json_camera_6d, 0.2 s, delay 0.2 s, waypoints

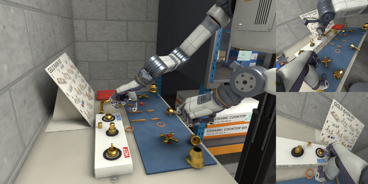R -61 76 727, -12 95 27, -96 -18 22, 24, tips 17 20 106, 17 74 108, 7 43 74, -10 40 66, -21 39 60. L 185 97 577, 10 75 66, 95 12 -29, 24, tips 17 -20 107, 17 -74 108, 7 -43 74, -10 -40 66, -22 -39 60. Base. Camera 416, 2 -94 -35
{"right": {"position": [-0.061, 0.076, 0.727], "rotation": [-0.263, 0.237, -0.935, -0.958, -0.181, 0.223], "gripper": 0.024, "thumb": [0.017, 0.020, 0.106], "index": [0.017, 0.074, 0.108], "middle": [0.007, 0.043, 0.074], "ring": [-0.010, 0.040, 0.066], "little": [-0.021, 0.039, 0.060]}, "left": {"position": [0.185, 0.097, 0.577], "rotation": [0.295, -0.652, 0.699, 0.950, 0.124, -0.286], "gripper": 0.024, "thumb": [0.017, -0.020, 0.107], "index": [0.017, -0.074, 0.108], "middle": [0.007, -0.043, 0.074], "ring": [-0.010, -0.040, 0.066], "little": [-0.022, -0.039, 0.060]}, "base": [0.000, 0.000, 0.000]}

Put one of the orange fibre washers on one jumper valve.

{"right": {"position": [-0.054, 0.089, 0.730], "rotation": [-0.434, 0.207, -0.877, -0.892, -0.233, 0.387], "gripper": 0.024, "thumb": [0.017, 0.020, 0.107], "index": [0.017, 0.074, 0.108], "middle": [0.007, 0.043, 0.074], "ring": [-0.010, 0.040, 0.065], "little": [-0.021, 0.040, 0.059]}, "left": {"position": [0.185, 0.098, 0.577], "rotation": [0.295, -0.652, 0.699, 0.950, 0.124, -0.286], "gripper": 0.024, "thumb": [0.016, -0.020, 0.107], "index": [0.017, -0.074, 0.108], "middle": [0.007, -0.044, 0.074], "ring": [-0.010, -0.041, 0.065], "little": [-0.021, -0.039, 0.060]}, "base": [-0.001, 0.000, 0.000]}
